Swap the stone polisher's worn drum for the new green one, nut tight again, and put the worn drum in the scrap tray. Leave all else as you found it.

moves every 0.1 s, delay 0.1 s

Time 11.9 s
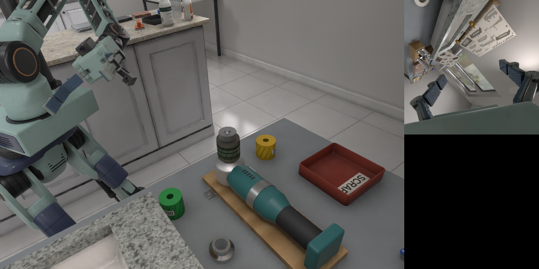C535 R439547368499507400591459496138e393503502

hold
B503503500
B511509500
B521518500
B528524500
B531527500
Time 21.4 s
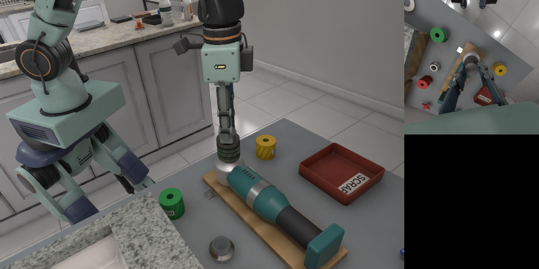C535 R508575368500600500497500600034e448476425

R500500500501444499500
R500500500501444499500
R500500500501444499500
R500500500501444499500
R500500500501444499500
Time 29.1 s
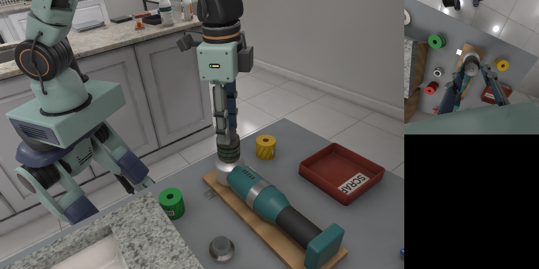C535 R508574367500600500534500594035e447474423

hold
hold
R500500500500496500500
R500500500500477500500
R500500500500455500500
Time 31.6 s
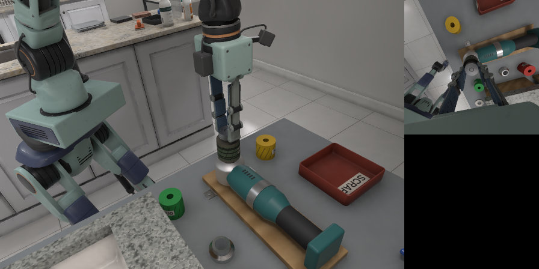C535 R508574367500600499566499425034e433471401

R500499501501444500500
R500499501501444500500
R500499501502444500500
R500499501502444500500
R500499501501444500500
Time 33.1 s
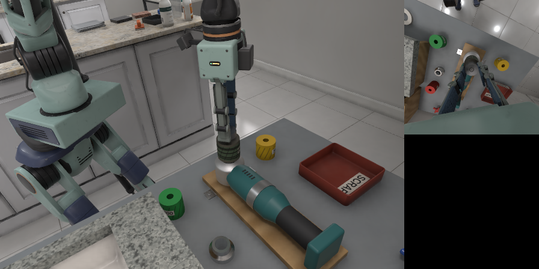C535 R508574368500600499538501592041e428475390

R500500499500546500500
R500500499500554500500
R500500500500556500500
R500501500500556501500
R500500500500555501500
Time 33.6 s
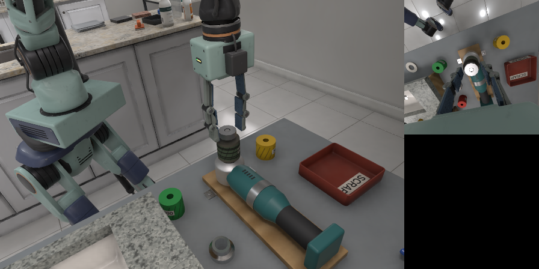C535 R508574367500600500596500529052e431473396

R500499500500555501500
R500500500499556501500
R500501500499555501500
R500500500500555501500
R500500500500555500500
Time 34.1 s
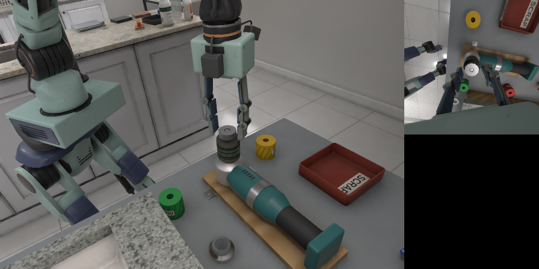C535 R508574368500600500574500433052e434472401

R500500500500555500500
R500500500500555501500
R500500500500555501500
R500500500500555501500
R500500500499556501500
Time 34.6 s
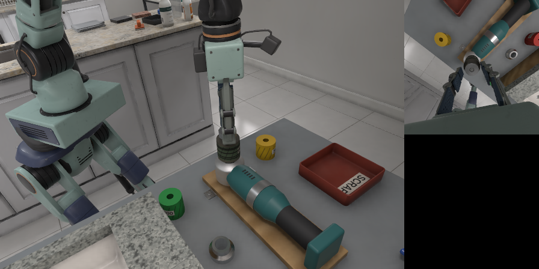C535 R508574367500600500480500402052e436471407

R500500500499555501500
R500500500500554501500
R500500500500555500500
R500500500500556500500
R500500500500555501500
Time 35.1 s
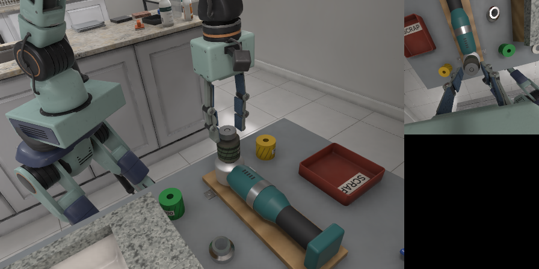C535 R508574367500600500406500467052e439471412

R500500500500555501500
R500501500499555501500
R499500500499555501500
R500500500500555501500
R500500500500555500500
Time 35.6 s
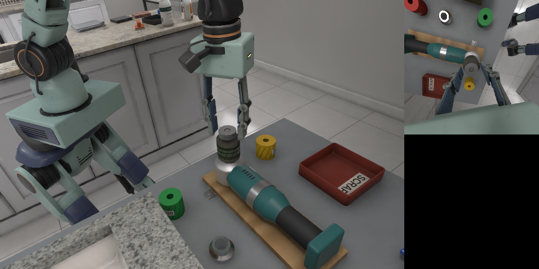C535 R508574368500600500423500564052e443472417

R500501500500555500500
R500500500500555501500
R500500499500555501500
R500500500499552501500
R500500500499532501500
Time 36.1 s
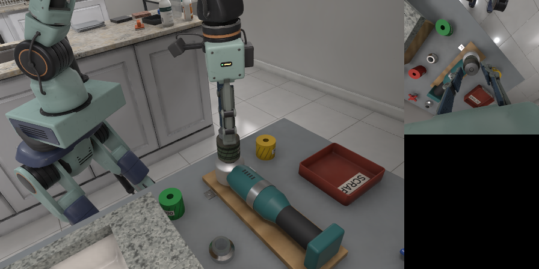C535 R508574367500600500515500599052e446474423

R501500500500512500500
hold
hold
R500500501500499500460
R500500500500499500460
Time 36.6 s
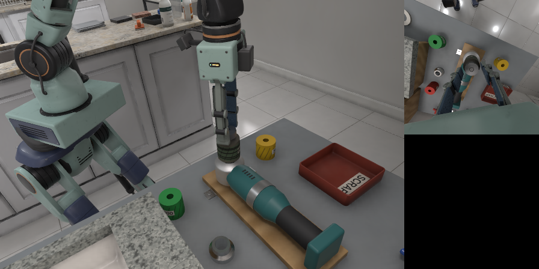C535 R508574367500600500534500594052e447474423

R500500500500500500460
R500500500500500500460
R500500500500500500465
hold
R500500500500496500500
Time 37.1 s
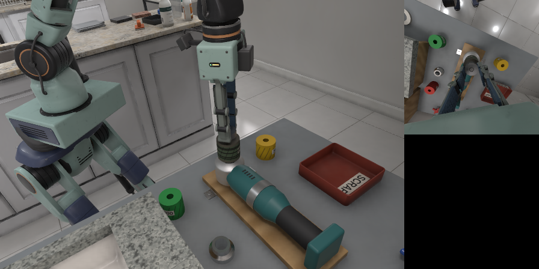C535 R508574367500600500534500594034e447474423

R500500500500477500500
R500500500500457500500
R500500500500448499500
R500500500500446499500
R500500500500445499500
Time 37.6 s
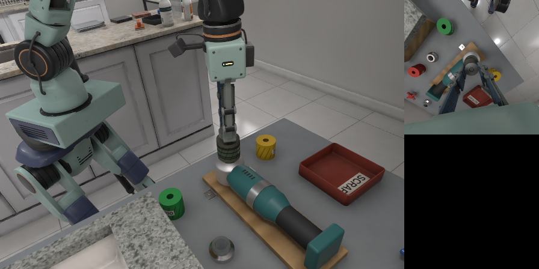C535 R508574367500600500472500596034e444473419

R500500500501446499500
R500500500501446499500
R500500500501446499500
R500500500501446499500
R500500500501446499500
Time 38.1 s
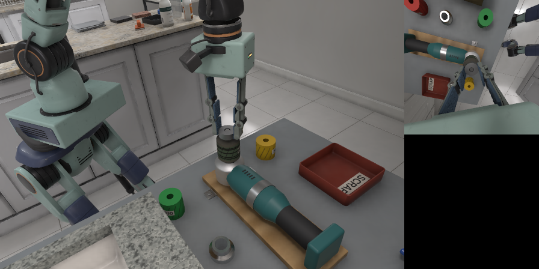C535 R508574368499600499404500527034e441472414

R500500500501446499500
R500500500501445499500
R500500500501446499500
R500500500502446499500
R500500500502445499500
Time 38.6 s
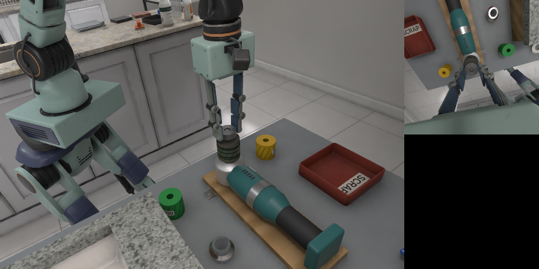C535 R508574367499600499426499433034e438471409

R500500500502446499500
R500499500501446499500
R500499500502446499500
R500499500502446499500
R500499501502446499500
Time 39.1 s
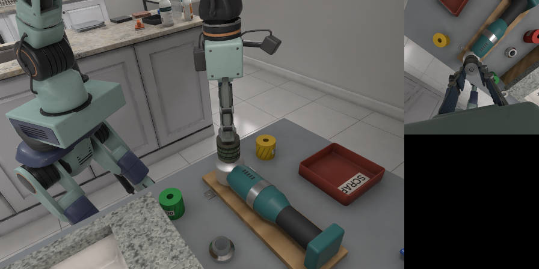C535 R508574367500600499518499402034e435471404

R500499501501445499500
R500499501501446500500
R500499501501445500500
R500499501501445500500
R500499501501446500500
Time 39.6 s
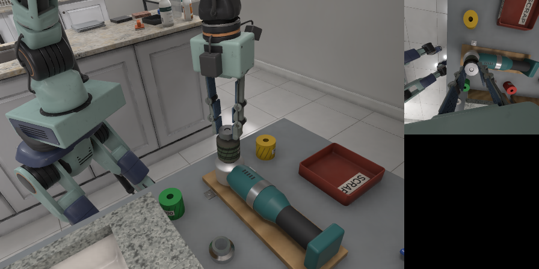C535 R508574367500600499593500463034e432472399

R500499501502446500500
R500499501502446500500
R500499501501445500500
R500499501501446499500
R500499501501448499500
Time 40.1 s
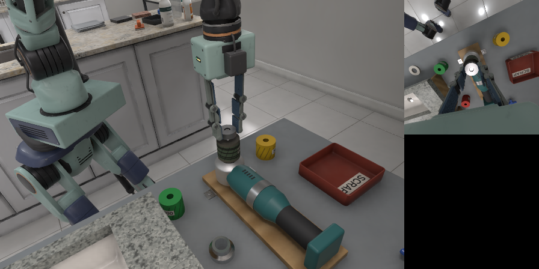C535 R508574367500600499581501559034e429474393

R500499501501458499500
R500499501501470500500e494505487
R499499502501475500500e490512474
R499500502502476500500e485523456
R500498501502481500500e486526456
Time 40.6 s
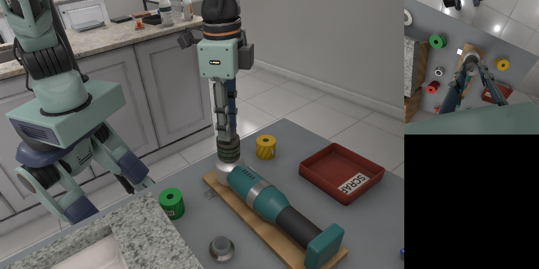C535 R508574367500600499527501596034e425479381

hold
hold
R500498501501500500500
hold
R500500500500500500500
hold
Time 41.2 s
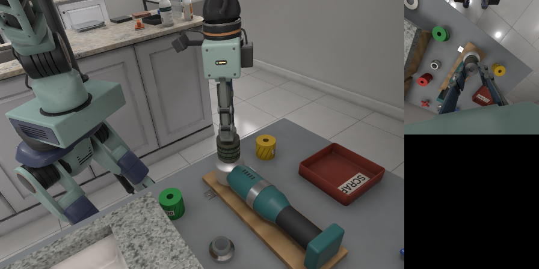C535 R508574367500600499515501599034e424483375

hold
hold
R500499500501515500518
R500498501501531500500
R499499501500544500500
R499500500500552500500
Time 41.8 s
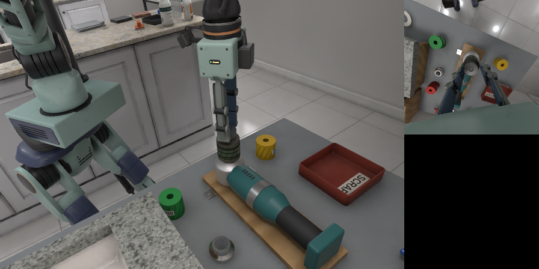C535 R508573368500600500552500585052e424480379

R500500500500555500500
R500500500500556501500
R500500500500556501500
R500500500500557501500
R500500500499556501500
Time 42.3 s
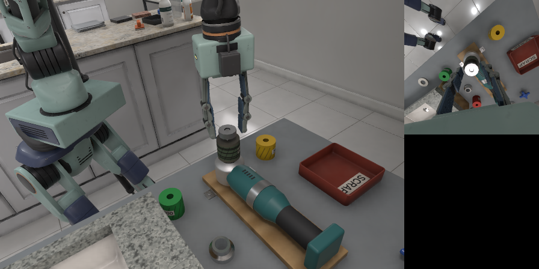C535 R508573367500600500600500498052e427475387

R500500500499555501500e504495511
R500500500500556500500
R500500499500556500500
R500500500500556501500
R500500501500556501500
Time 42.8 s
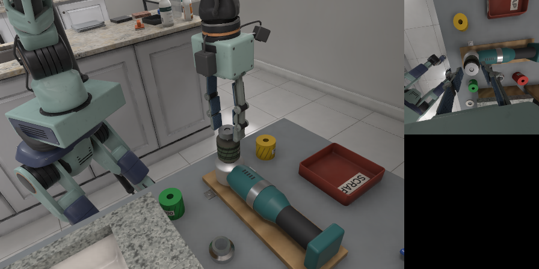C535 R508573368500600500548500412052e430473394

R500500500500556501500
R500500499499555501500
R500500499499555501500
R500500500500557501500
R500500500500556500500
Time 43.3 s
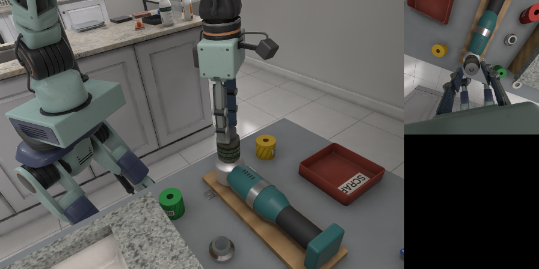C535 R508573367500600500448500415052e433472400

R500500500499555500500
R500500501500556501500e503499508
R500500500500556501500
R500501499500557501500
R500500500499556500500
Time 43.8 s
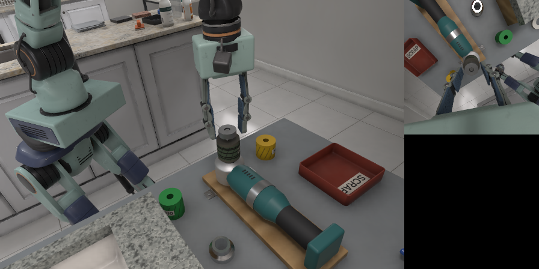C535 R508573367500600500400500502052e436471405

R500500500499556501500
R500500500500556501500
R500501500500556500500
R500500500500556500500
R500499500500556501500
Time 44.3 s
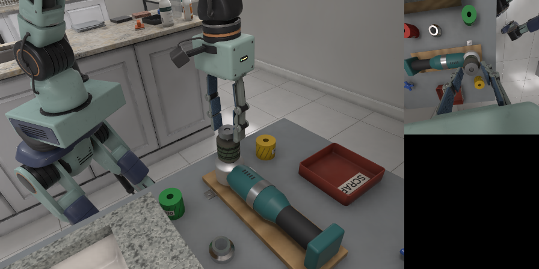C535 R508573367501600500452500587052e438471411

R500500500500556501500
R500501500499556501500e504501507
R500500500499553501500
R500500499500541501500
R500501500500528501500e513505520
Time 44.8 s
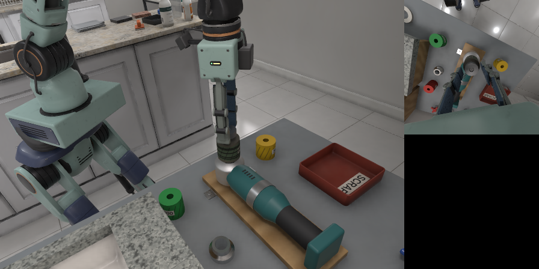C535 R508573368500600500544500590052e441472415

R499502499500522500500e523510535
R500501501500521500500e529516542
R500500499499520500500e532523542
R500499498499515500500e526522533
R501498499499507500500
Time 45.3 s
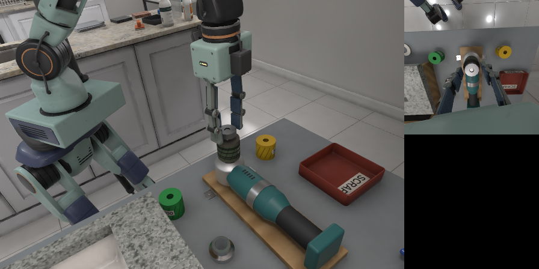C535 R508574368500600500573500568052e455480434

hold
hold
hold
R500500499500500500460
R499500499500500500460
R499500500500500500460
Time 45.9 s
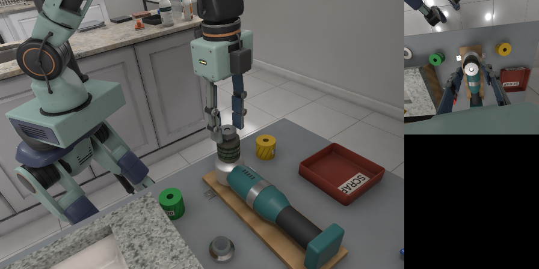C535 R508573367500600500574500567050e455481435

R500500500500500500460
R500500500500500500464
hold
R500500500500488500500
R500500500500465500500
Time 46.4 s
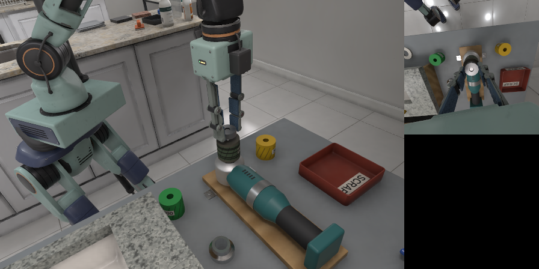C535 R508573368500600500573500569035e455481434

R500500500500449500500
R499500500500445499500
R499500500501444499500
R499500500501444500500
R499500500501444500500
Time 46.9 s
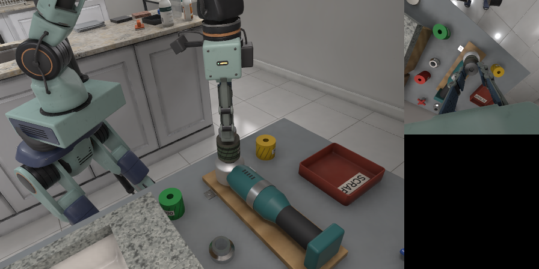C535 R508573368500600499487501599034e450476428

R499500500501444499500
R499500499501444499500e493496489
R499500499501444499500
R499499499501444500500
R500499499501443500500
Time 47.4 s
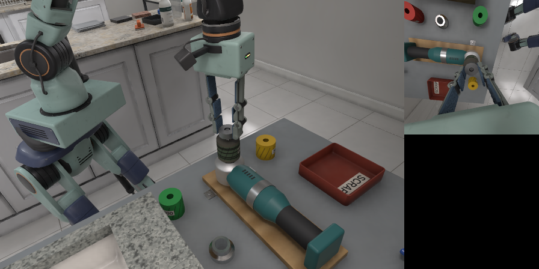C535 R508573368500600499408500539034e445473422

R500499499501444500500
R500499499501444499500
R500499499501443499500
R500499499500443499500
R500499499500445499500
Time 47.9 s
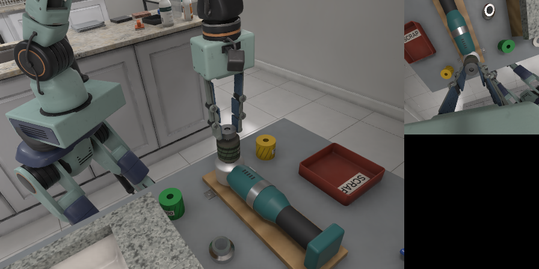C535 R508573368500600500421500439034e441472416

R501499500501445499500
R501499500501444499500
R501499500501444499500
R501499500501444498500
R501499500502444499500
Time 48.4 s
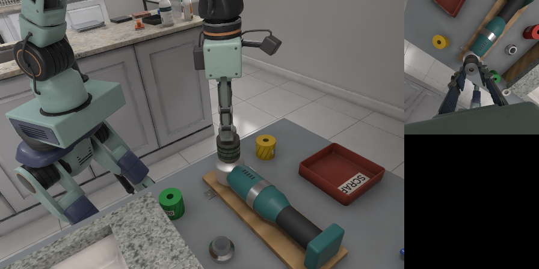C535 R508573367499600499512499401034e438471411

R501499500502443499500
R501499501502444499500e496499492
R501499501502444499500
R500498501501444499500
R500498501501444499500
